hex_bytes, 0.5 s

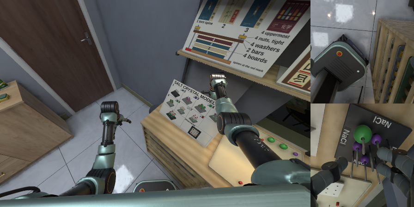R 432 602 510, 25 97 -7, 30 0 95, 38, tips 0 -28 146, 12 27 147, -12 27 146. L -232 653 333, 0 100 0, 65 0 76, 126, tips 0 75 145, 12 -74 147, -12 -74 147. Base. Camera 1499, 0 76 65, 100 0 0

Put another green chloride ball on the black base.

3806CB8C67EE7B4796ABB8007E57FE80080F7FA800800800800800800800800800000800800800800800800800800800800800800
